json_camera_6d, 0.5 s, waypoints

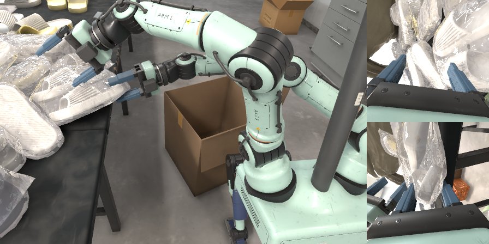R -197 -94 716, -92 35 -15, 15 69 71, 51. L -302 -137 598, -85 46 27, 52 59 62, 94. Camera 1232, 4 -75 -66
{"right": {"position": [-0.197, -0.094, 0.716], "rotation": [-0.353, -0.630, 0.692, 0.146, 0.694, 0.705], "gripper": 0.051}, "left": {"position": [-0.302, -0.137, 0.598], "rotation": [-0.120, -0.664, 0.738, 0.516, 0.593, 0.618], "gripper": 0.094}}

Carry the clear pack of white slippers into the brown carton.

{"right": {"position": [-0.189, -0.090, 0.717], "rotation": [-0.293, -0.642, 0.708, 0.161, 0.697, 0.699], "gripper": 0.038}, "left": {"position": [-0.297, -0.139, 0.604], "rotation": [-0.120, -0.664, 0.738, 0.518, 0.592, 0.617], "gripper": 0.094}}
